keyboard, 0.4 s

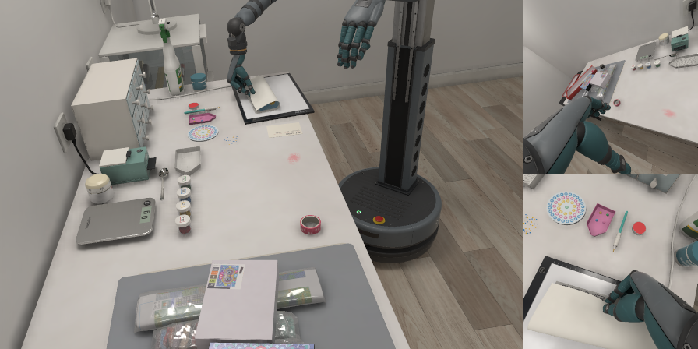R -99 687 1478, 59 78 -21, -80 59 -4, 0, tips 15 42 125, 17 54 126, 6 43 68, -10 41 61, -21 40 55. L 187 410 1051, 0 100 0, 62 0 79, 96, tips 15 12 123, 21 -106 124, 4 -106 125, -13 -107 122, -28 -104 102. Camera 1459, -5 58 82, 100 9 0

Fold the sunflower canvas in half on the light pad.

R> a1 f6 k3 j15 thumb -1 -3 1 index -1 3 1
